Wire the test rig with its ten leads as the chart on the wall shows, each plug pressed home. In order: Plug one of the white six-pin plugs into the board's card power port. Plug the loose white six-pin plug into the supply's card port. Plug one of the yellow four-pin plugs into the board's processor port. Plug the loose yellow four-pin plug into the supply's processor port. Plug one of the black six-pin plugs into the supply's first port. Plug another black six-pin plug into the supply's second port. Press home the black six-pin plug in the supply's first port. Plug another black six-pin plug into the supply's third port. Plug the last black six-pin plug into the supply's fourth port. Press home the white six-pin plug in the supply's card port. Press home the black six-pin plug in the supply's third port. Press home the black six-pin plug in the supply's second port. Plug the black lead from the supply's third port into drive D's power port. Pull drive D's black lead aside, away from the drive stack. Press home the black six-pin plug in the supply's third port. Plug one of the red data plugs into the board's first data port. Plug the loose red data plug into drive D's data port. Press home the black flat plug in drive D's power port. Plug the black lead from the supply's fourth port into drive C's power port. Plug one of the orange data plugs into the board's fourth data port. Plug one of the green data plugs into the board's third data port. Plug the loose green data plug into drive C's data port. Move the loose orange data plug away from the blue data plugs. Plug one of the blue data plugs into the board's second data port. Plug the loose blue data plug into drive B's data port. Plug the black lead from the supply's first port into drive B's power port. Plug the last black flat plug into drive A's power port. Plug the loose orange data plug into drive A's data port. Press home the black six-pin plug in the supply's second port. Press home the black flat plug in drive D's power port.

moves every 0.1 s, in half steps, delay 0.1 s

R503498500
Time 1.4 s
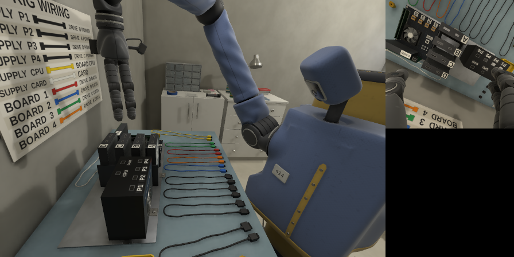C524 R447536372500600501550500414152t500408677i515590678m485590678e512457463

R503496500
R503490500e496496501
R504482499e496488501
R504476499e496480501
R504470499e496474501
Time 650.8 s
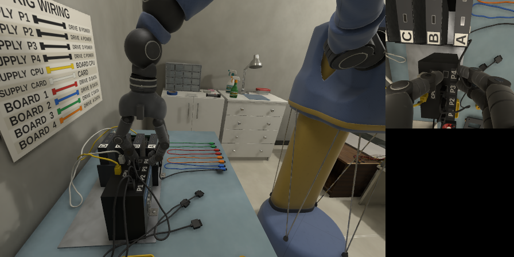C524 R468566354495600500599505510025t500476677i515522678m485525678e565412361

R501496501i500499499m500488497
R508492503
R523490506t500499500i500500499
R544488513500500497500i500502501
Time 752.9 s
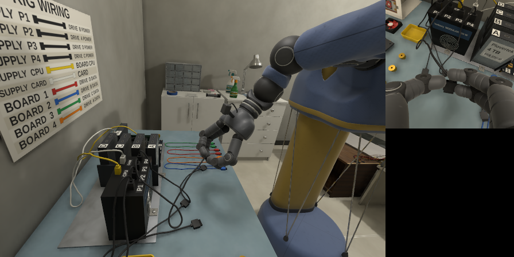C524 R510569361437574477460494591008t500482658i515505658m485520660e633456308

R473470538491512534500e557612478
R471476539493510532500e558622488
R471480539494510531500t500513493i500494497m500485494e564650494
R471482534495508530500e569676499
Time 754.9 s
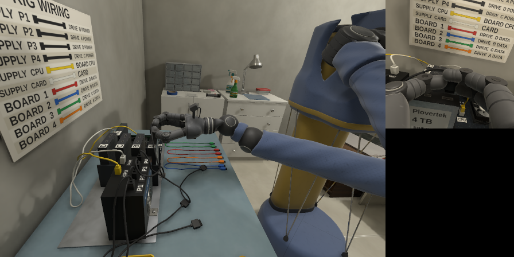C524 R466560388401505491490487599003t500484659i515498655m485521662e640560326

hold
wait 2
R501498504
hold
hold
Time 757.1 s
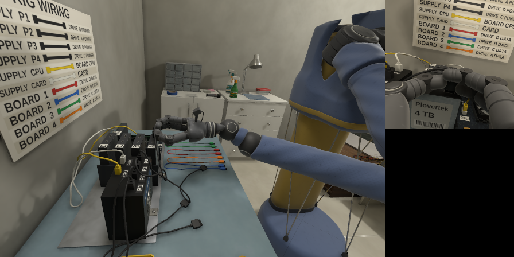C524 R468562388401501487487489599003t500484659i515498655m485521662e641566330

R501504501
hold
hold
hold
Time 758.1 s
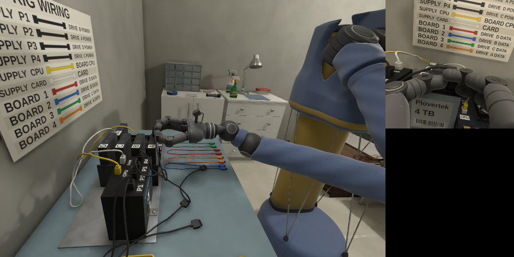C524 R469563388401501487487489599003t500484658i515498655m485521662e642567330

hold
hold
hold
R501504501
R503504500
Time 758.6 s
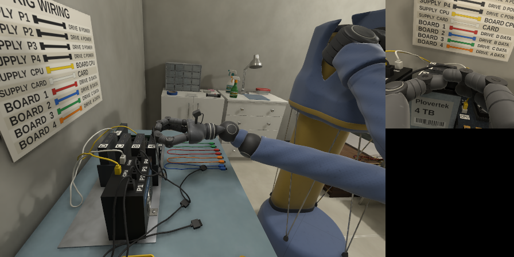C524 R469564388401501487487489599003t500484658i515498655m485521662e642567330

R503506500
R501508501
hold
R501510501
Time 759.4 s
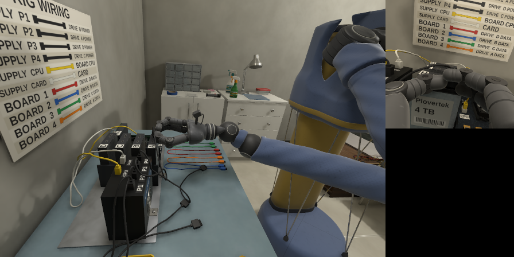C524 R469564388401501487487488598003t500484658i515498655m485522662e642567331

R503512500
R501514501
Rt500513492i500497499m500481491
R500516500
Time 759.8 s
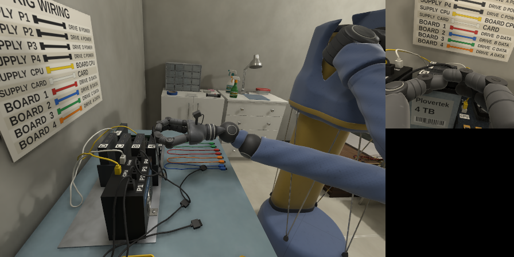C524 R469564388401501487487487598003t500485658i515498655m485522663e642568331

hold
hold
R501516499
R501518499
R503520500
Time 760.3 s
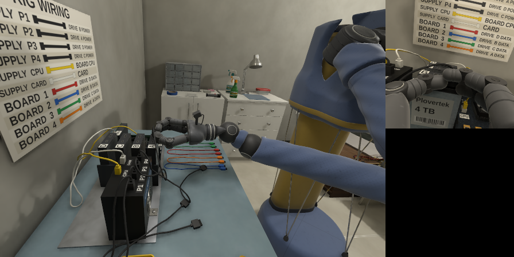C524 R469564388401501487487487598002t500485658i515498656m485522663e642568331

R501522501
hold
R500524500
hold
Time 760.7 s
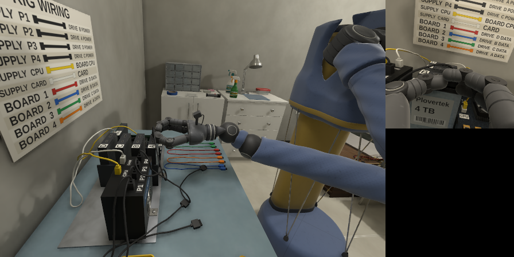C524 R469564388401501487487486598002t500485659i515498656m485522663e642568331

hold
R500516500e500498497
R500510500e499494496
R501504499
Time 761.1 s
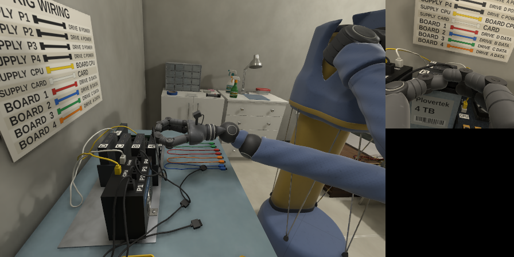C524 R469564388401501487487487598002t500485659i515498656m485522663e642567331

R503498500
R501492501
R501488501
R503488500
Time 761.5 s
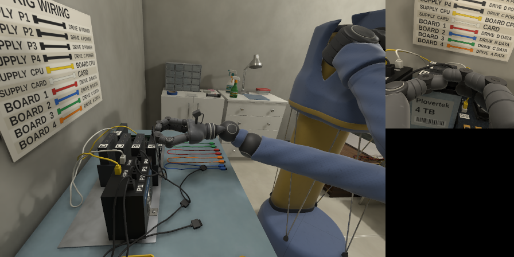C524 R469564388401502487487488598002t500485658i515498656m485522663e642566330

hold
R503494503
hold
hold
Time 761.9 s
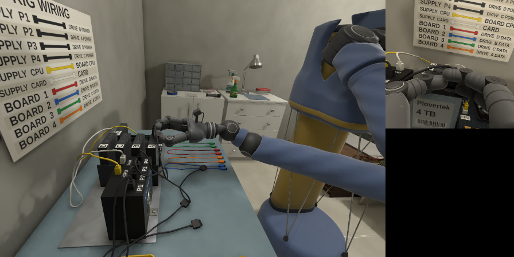C524 R469563387401501487487489599002t500485658i515498656m485522663e642566330

hold
R511482503
R523466503499498496500
R537466498502496484500e507452468
R543474492503492475500
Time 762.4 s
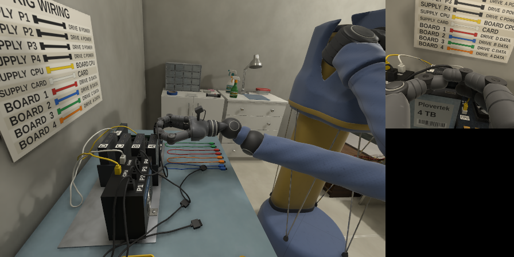C524 R471560387401502486486489598002t500485658i515498656m485522663e643565329

R545482489503490466500
R543488489505490465500
R534490492505492470500
R527494493503494477500e481390452
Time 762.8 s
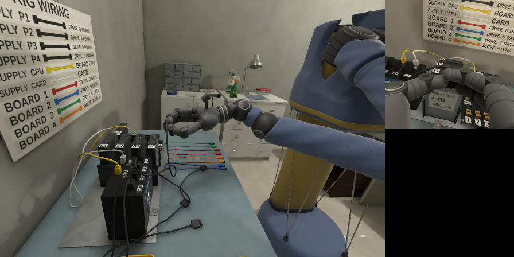C524 R480557385405524481478490597002t500486658i515498656m485522663e644548319

R524496496503496480500e469376454
R523496495505496479500e459366458
R523496495505496479500e447368468
R521498493503494480500e435376477
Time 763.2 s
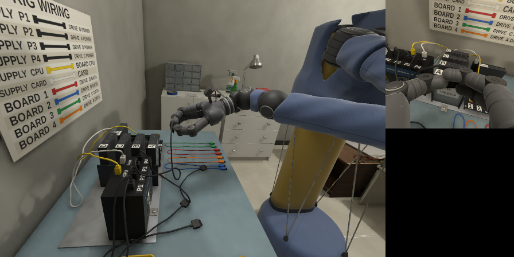C524 R485556383410538478473491596002t500486658i515498656m485522663e640525310

R520500492504494482500e434388486
R521498490505494479500e425390495
R526502486507494473500e421378502
R530504482509490469500e418364510
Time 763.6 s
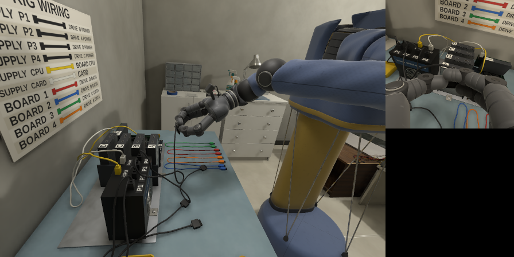C524 R490556381416549476468492595002t500486658i515498656m485522663e629503307

R534506478509488463500e425370512
R536508476510488462500e443390513
R536516476512488463500e463414514
R534518475513488462500e474416514
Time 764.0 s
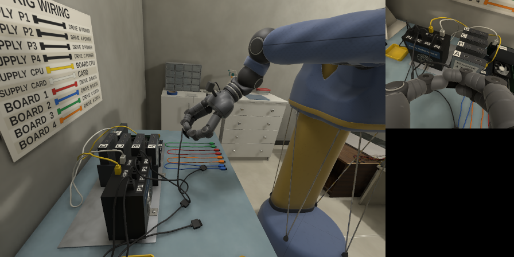C524 R497559376431568475461494592002t500486658i515498656m485522663e617478308

R533516474513488462500e477406517
R533518474515488463500e486426514
R531520475516490465500e487442515
R533518474516490465500e490440515
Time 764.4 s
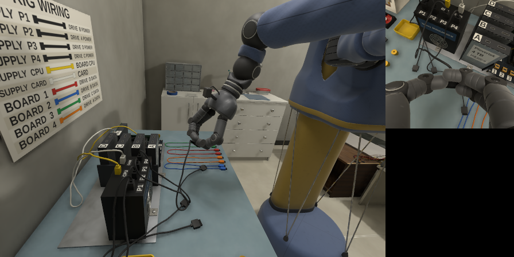C524 R505564370453586478452496588002t500486658i515498656m485522663e614460311

R533520474517490466500e490458513
R533524474516490468500
R533534474517490469500
R533546476519490471500e483512503
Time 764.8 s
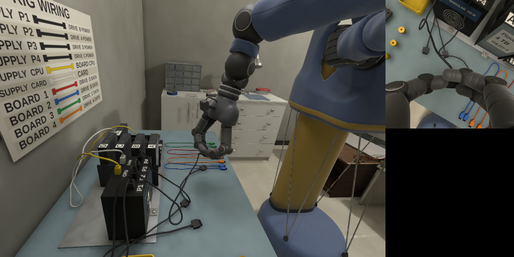C524 R512569364477596486445499583002t500486658i515498656m485522663e612451313

R530560482514492478500e473496510
R523566492509496483500e472508505
R517570500e476538498
R513572504e479554495
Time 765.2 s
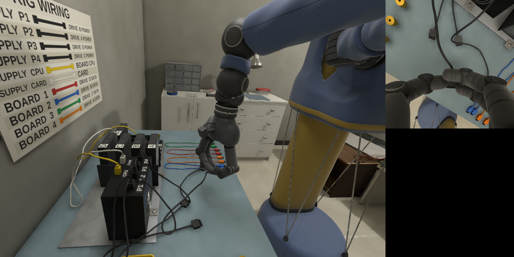C524 R518582360494600496440500580002t500486658i515498656m485522664e609452314

R513570507500498500500
R511566509
R514552511
R518534513
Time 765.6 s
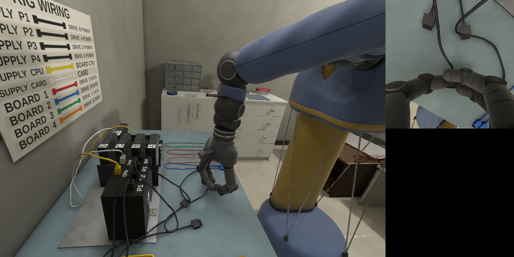C524 R521598361496600497440500580002t500486658i515498656m485522664e606463313

R521518513
R520512514
R514506511
hold
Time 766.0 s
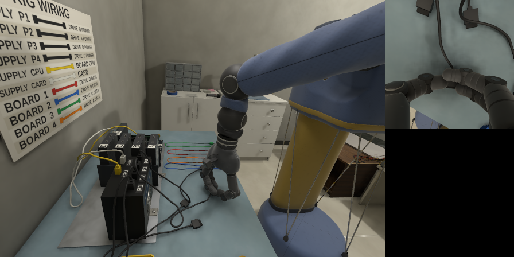C524 R524604363496600497440500580002t500486658i515498656m485522663e607467312

hold
R503502503
hold
Rt500507496i500498499m500489495
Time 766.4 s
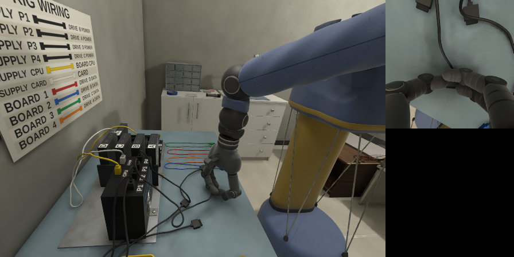C524 R525604364496600497439500580002t500485658i515498656m485522663e607468312

Rt500501500i500499500m500499500
Rt500499500i500501500m500501500
Rt500497500i500503500m500503501
Rt500496500i500504500m500505501
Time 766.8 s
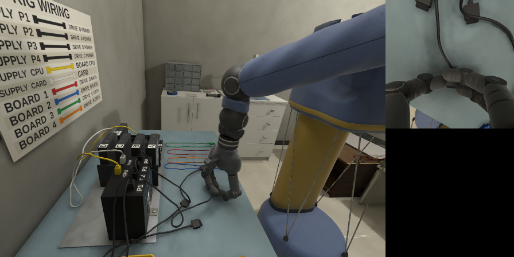C524 R525605364496600497440500580004t500484659i515498656m485522663e607468312

Rt500493500i500512501m500507499
Rt500487500i500523502m500512498
Rt500489501i500520503m500507498
Ri500518503m500501499
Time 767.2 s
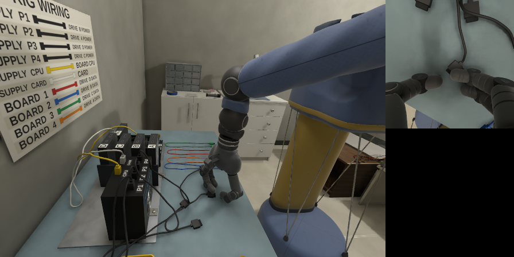C524 R525605364496600497440500580027t500474659i515515657m485532662e607468312

Rt500498500m500496499
Rt500500499i500506501
Ri500504501
Ri500503501
hold
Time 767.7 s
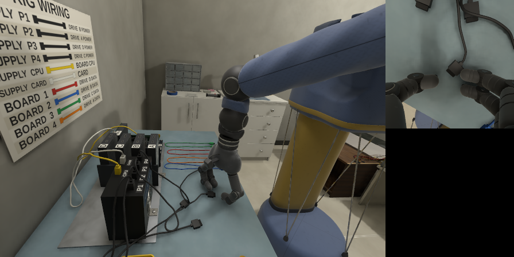C524 R525605364496600497440500580036t500470659i515528660m485529660e607468312

Ri500502501
Ri500502501
hold
Ri500502501
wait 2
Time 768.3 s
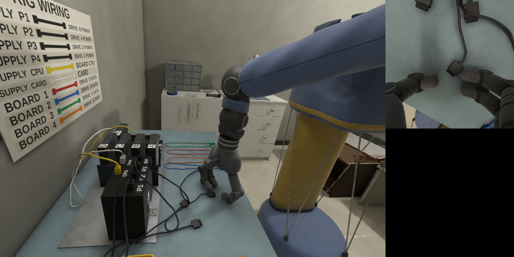C524 R525605364496600497440500580037t500470659i515529660m485529660e607468312

R497490503500502500500t500501500i500500501m500499500
R493480501500504500500
R489482500500514500500i500499500
R487490501500526500500
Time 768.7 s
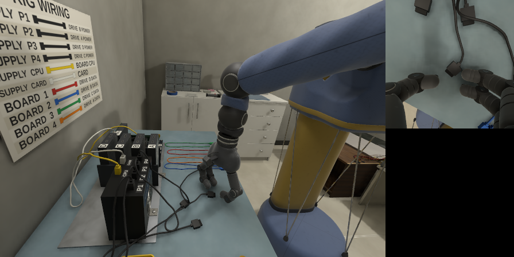C524 R524603364495600497442500581036t500471659i515529661m485529660e607467312

R487496501500532500500e479492510
R487498501500534500500
R487498501500536500500
R490500501500534500500
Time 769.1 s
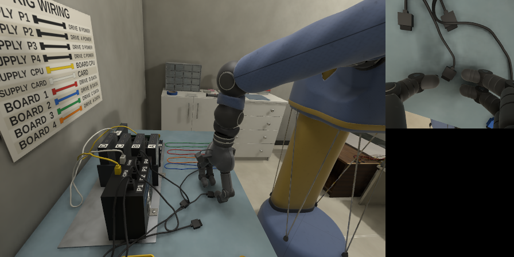C524 R520603364495600498463500593035t500471659i515529660m485529660e604464313

R489500500500534500500
R489500500500534500500
R489502503500534500500
R489504503499532501500
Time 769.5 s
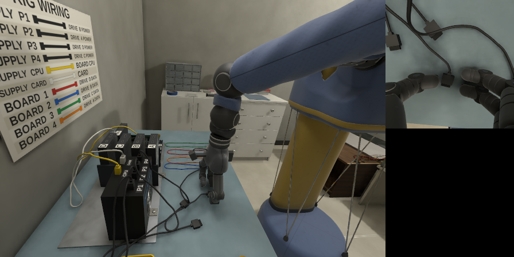C524 R518603363495600499488500599035t500471659i515529660m485529660e602462314

R493508501499522501500
R497512500500512500500
R500512500
R501512501
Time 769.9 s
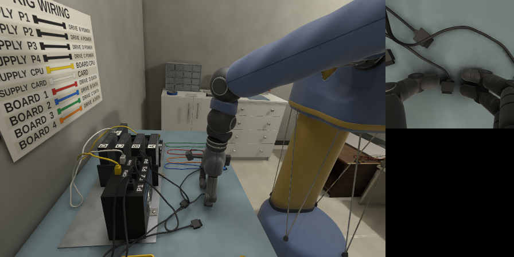C524 R516606363495600500503500600035t500471659i515529660m485529660e600463315

hold
hold
R503504500m500500502
R504502499
R506504497
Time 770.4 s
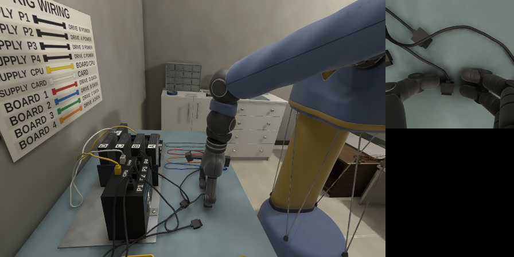C524 R516607364495600500503500600035t500471658i515528660m485528659e599464315

R506508497
Rm500500503
Rt500499501i500499501
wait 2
Rt500504500i500495500m500496502
hold
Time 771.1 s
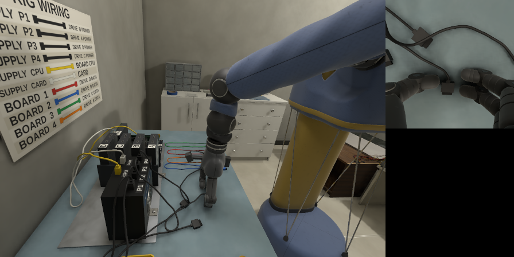C524 R516607363495600501503499600034t500471658i515528660m485528659e600464315

Rt500504500i500495500m500496501
Ri500495500m500496501
Rt500502501
Rt500502501i500496501m500497502
